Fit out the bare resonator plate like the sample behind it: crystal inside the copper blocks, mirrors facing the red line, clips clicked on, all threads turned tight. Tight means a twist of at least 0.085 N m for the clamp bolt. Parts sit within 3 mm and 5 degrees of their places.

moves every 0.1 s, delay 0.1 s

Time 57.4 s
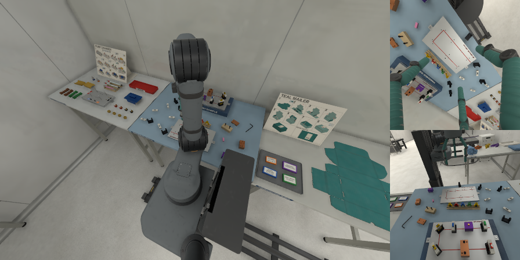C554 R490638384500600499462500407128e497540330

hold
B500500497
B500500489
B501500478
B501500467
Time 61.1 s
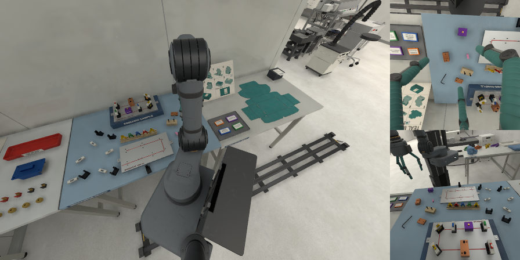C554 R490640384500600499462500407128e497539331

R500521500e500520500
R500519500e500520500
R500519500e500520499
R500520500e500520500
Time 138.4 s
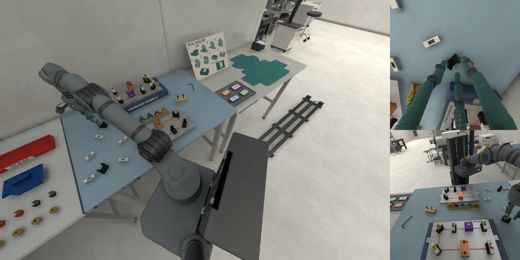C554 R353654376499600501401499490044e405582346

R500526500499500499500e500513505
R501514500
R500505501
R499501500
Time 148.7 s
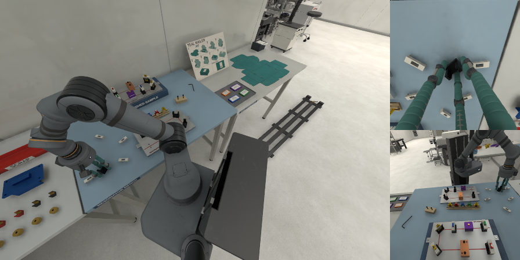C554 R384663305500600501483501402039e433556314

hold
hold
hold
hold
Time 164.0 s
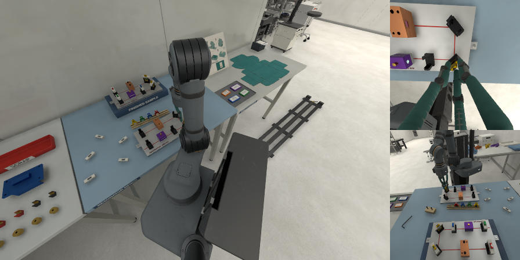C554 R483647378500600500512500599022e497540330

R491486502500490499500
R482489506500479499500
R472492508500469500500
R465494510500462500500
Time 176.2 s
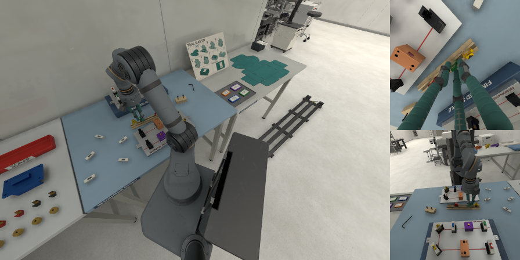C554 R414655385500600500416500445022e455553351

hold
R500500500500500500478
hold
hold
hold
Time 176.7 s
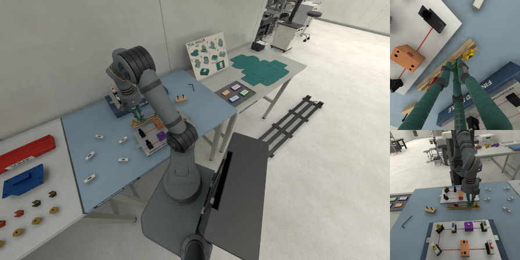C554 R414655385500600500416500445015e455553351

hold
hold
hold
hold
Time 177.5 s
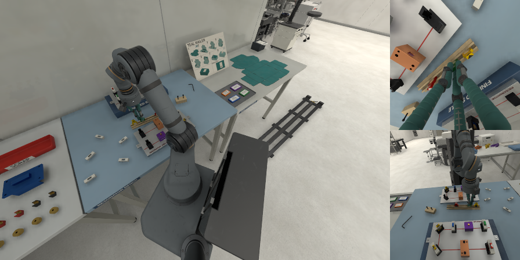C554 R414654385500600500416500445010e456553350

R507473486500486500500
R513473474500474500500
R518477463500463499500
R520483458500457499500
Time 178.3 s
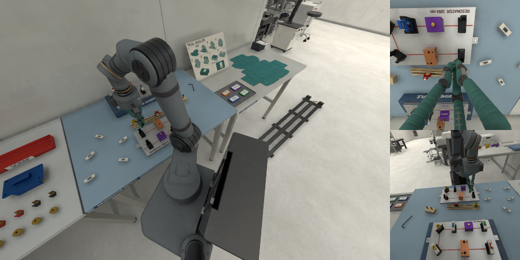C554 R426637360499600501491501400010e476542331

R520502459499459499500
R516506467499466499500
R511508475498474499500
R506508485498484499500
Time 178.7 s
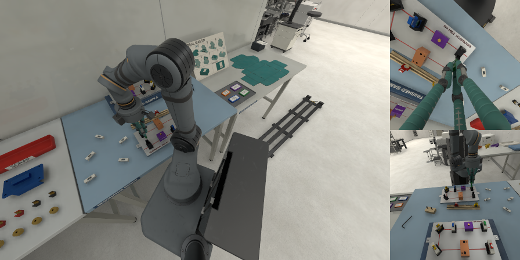C554 R435637344499600502549502413010e487540324

R503507493499493499500
hold
R500501500
hold
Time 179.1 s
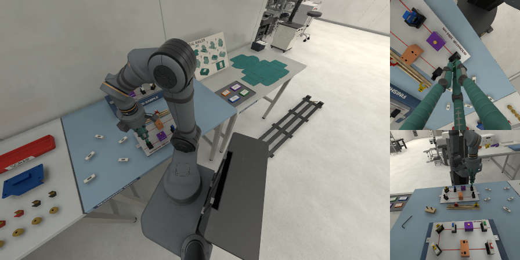C554 R437640339500600500562500421010e488540324

hold
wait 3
R500501500501501500500
R500503499501502500500
R500505498501502500500
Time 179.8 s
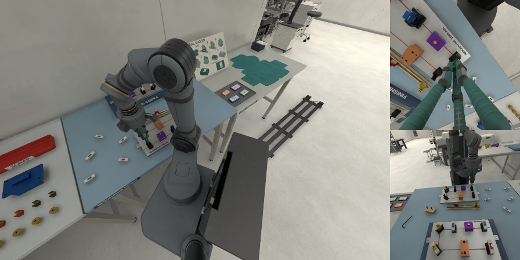C554 R437640339500600500561500421010e488540323

R500506499
R500505500
R500504500
R500505500
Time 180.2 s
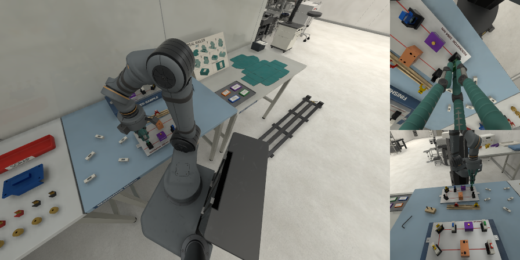C554 R437643339500600501560501420010e487540324

R500506500
R500505500
R500505500
R500505501
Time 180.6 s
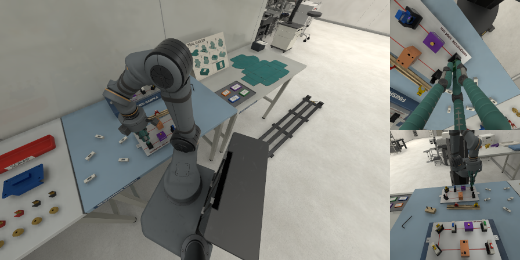C554 R437645339501600501560501420010e486540324

R500505501
R500504500
R500504500
R500505500
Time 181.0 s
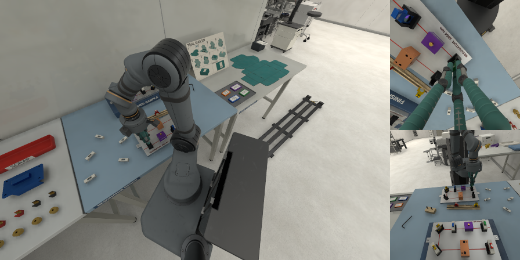C554 R437647339500600501560501420010e485540324

R500505501
R500504501
hold
hold
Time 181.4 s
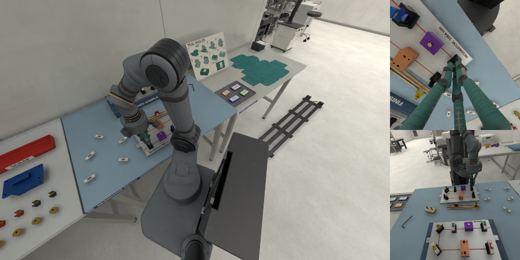C554 R437649339500600501560500420010e484540325

R500500500500500500512
hold
hold
R500500500
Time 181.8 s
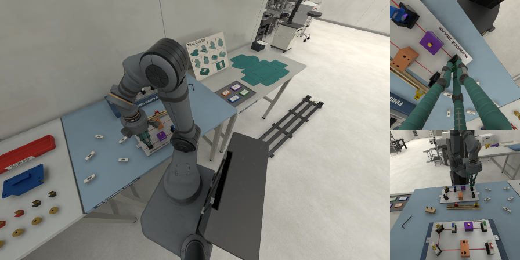C554 R437649339500600501560500420017e483540325

R500499500
R500494500
R499488501500501500500
R497485504500505500500
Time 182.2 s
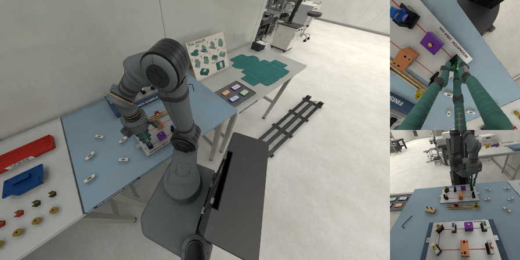C554 R437648339500600501560501420022e484540325

R493485509500510499500
R485487519500521499500
R478490529500533500500
R473494536500540500500
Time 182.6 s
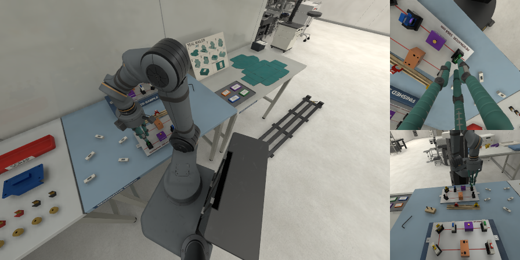C554 R433641344501600501544500410022e483540325

R470496539500544500500e469508521
R469498540501546501500
R470500541501546501500
R470502540501545501500
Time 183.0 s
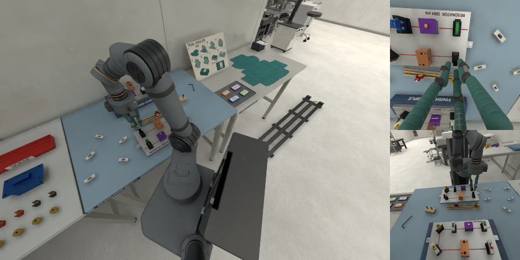C554 R420640360501600500480500402022e469544334

R470505538501543501500
R476508532502536501500
R482509525502527501500
R489508514501516501500
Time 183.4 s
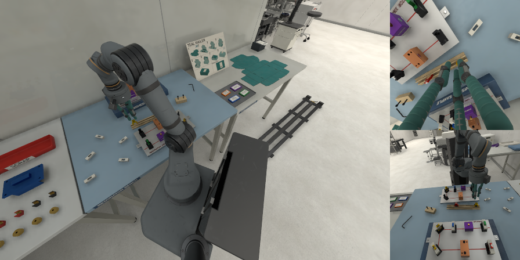C554 R408642376501600499426500433022e455550344

R495507506501506501500
R498504502501502501500
hold
hold
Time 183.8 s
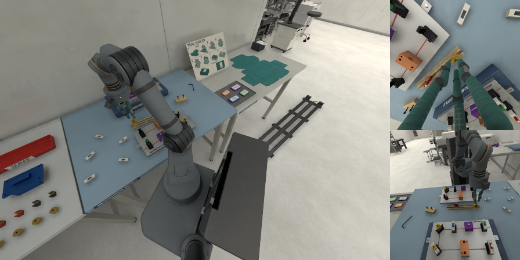C554 R405645380501600499416500446022e451552347

hold
hold
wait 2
R499506498
R497512495501499500500
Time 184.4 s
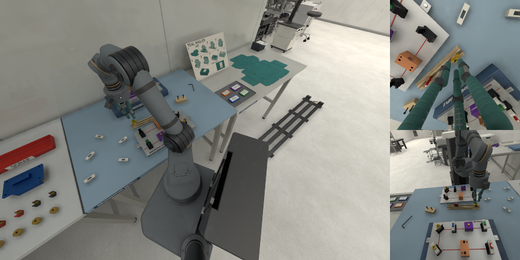C554 R405645380500600500416500446022e451552347

R497518496
R498522497
R499517499
R500510500
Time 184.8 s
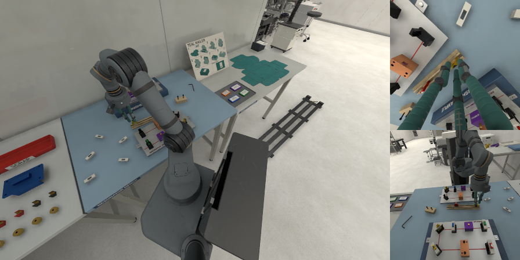C554 R404651379500600501417501445022e449554347

R500504499
hold
hold
hold
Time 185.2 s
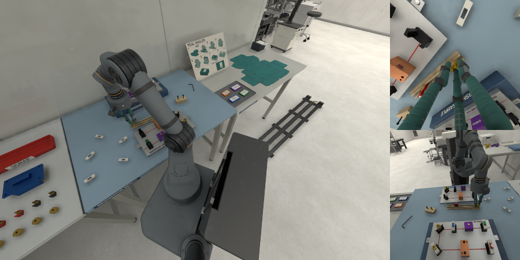C554 R404655378500600501417501445022e449554347

R500500500500500500478
hold
hold
hold
hold
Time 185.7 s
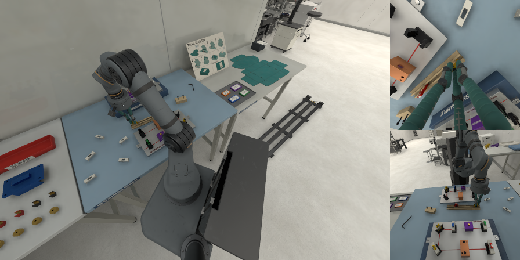C554 R404655378500600501417501445011e449554347

hold
hold
hold
R500496500
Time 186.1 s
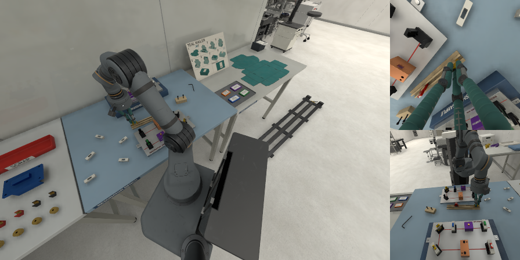C554 R404655378500600501417501445010e449554347

R500491500
R504484501500501500500
R512477503500504500500
R526474507500508500500
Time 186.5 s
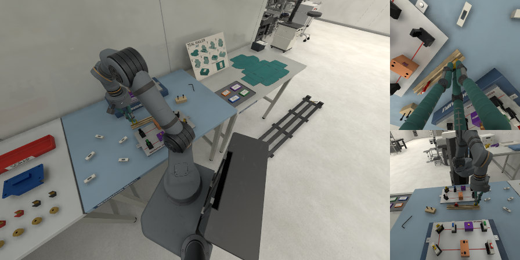C554 R405650378500600501416500446010e450553346

R542477511499513500500
R553483514499516500500e540490499
R558488515499518499500e541492499
R559491515499519499500
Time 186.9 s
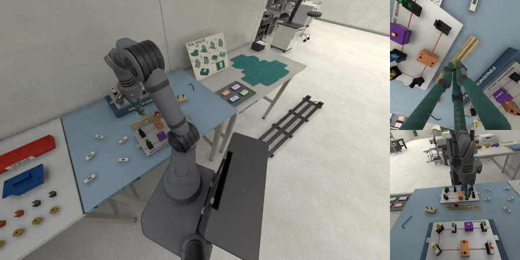C554 R424640384499600501406500465010e465547345

R559494515500519499500
R559498515500519499500
R558500515500518499500
R552502514500516499500
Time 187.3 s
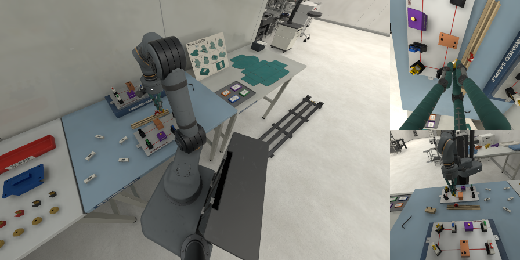C554 R451638391500600500400500493010e481544344

R541503511500513499500
R527504507500509499500
R514504504500505499500
R506503502
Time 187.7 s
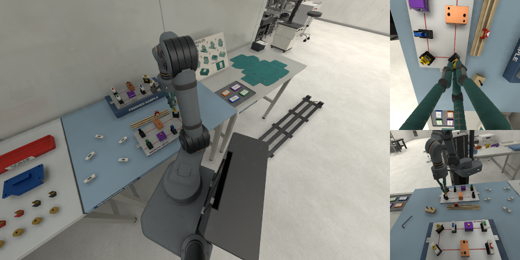C554 R467640395500600500401500511010e490544344

hold
hold
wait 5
R500501500
R500502500500499501500
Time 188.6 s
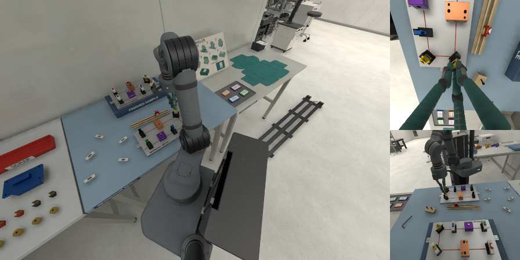C554 R468640396501600500401501512010e490544344

R500503501
R500504501500499500500
R499505501
R499505500
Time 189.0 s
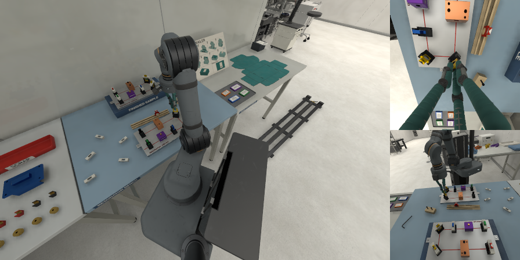C554 R468642396500600500401500510010e490544345

R500505500
R500505500
R500505500
R500505500
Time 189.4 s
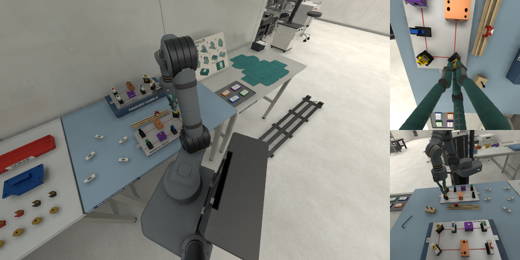C554 R467644396500600500401500510010e490545346

R500505500
R500505500
R500505500
R500504500
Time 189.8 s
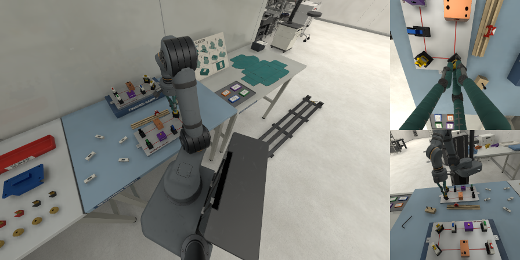C554 R467646396500600500401500510010e489545347

R500504500
R500505500
R500505500
R500505500
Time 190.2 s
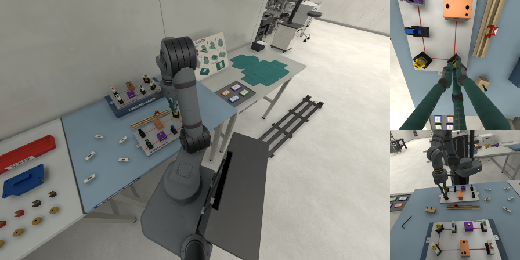C554 R467648396500600500401500510010e489546348

R500504500
R500502500
hold
hold
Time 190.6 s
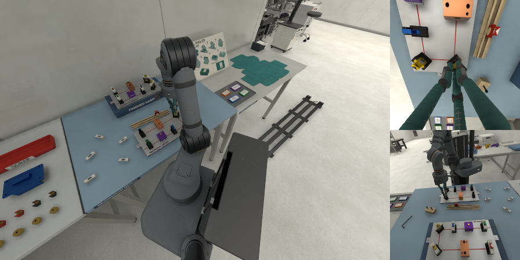C554 R467650396500600500401500510010e489546348

R500500500
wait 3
R500500500500500500512
hold
hold
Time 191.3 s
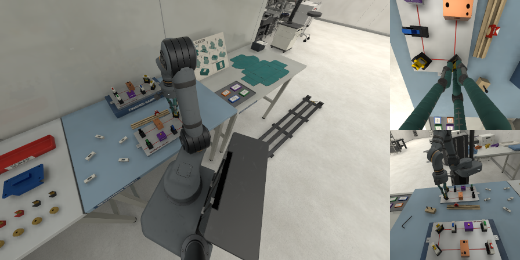C554 R467650396500600500401500510015e489546348

hold
R500499501
R500495500
R499489500500499500500
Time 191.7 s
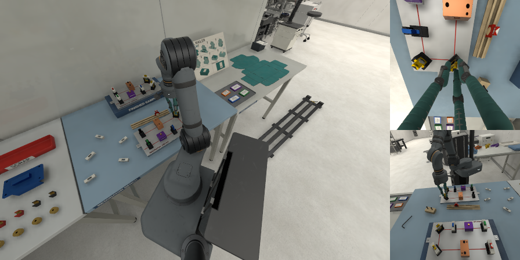C554 R467649396500600500401500510022e489546348

R496486500500497500500
R491486501500494500500
R477489504500486500500
R463494507500478500500
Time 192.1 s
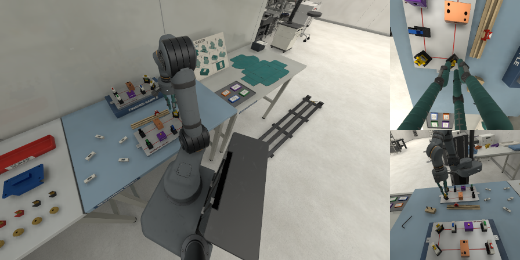C554 R464643397500600501400500502022e488545346

R452499508500471499500
R448502509500468499500
R455504508500473500500
R467506506500480501500
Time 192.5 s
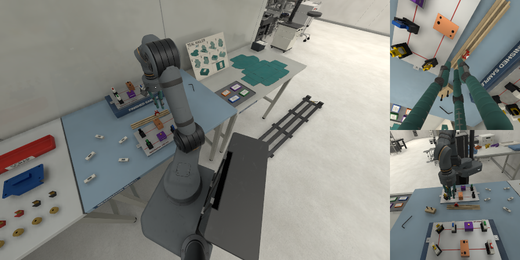C554 R443643400501600500409501460022e476548352

R481506504500488501500
R492504502501495501500
R498502500501498501500
hold
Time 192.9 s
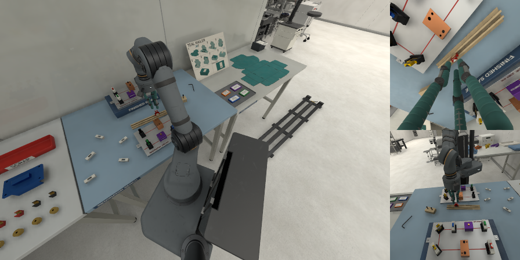C554 R436645401500600500416500446022e469552355

R500500500
hold
hold
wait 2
R499505498
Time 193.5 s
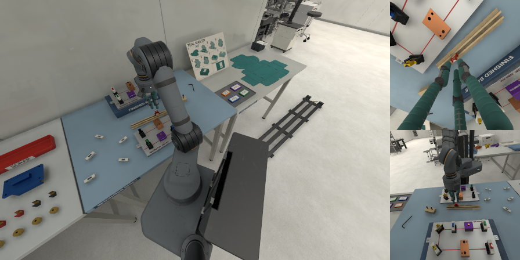C554 R436645401500600500416500445022e470551355

R499511495500501499500
R499518495
R499521497
R500517499
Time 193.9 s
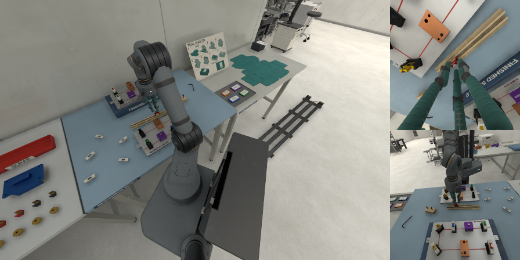C554 R435651399501600500416501446022e468552355

R500509499
R500503499
R500501500
hold
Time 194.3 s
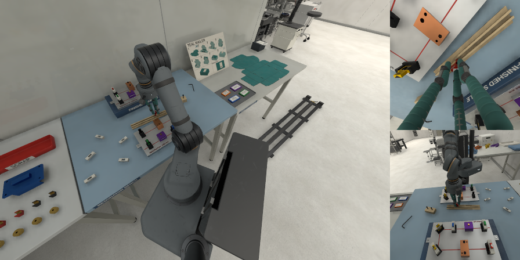C554 R435655399501600500416501446022e468553356

hold
R500500500500500500478
hold
hold
hold
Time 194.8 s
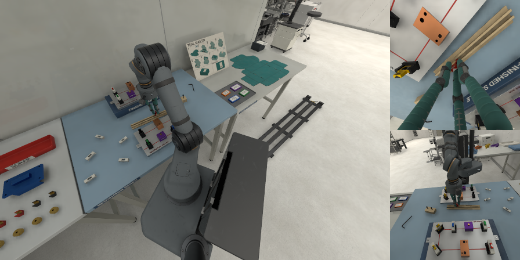C554 R435655399501600500416501446015e468553356

hold
hold
hold
hold
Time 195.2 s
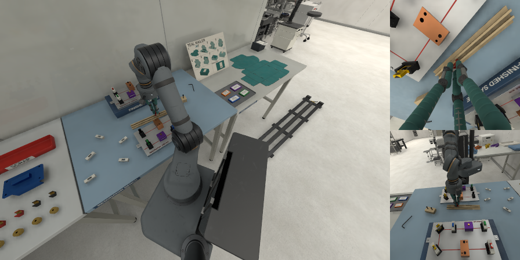C554 R435655399501600500416501446010e468553356

R500499500
R500493500
R500487499500499500500
R498479494500494500500
